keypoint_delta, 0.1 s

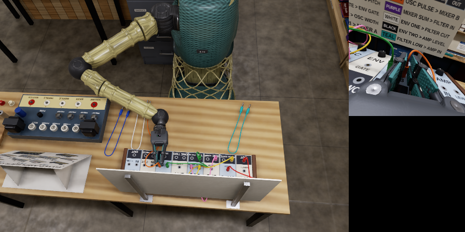R -161 1234 411, 0 1 -100, -100 0 0, 12. Base. Camera 2160, -6 88 46, 100 7 0

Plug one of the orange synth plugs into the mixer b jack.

R500508500488504500512504500 B500500500
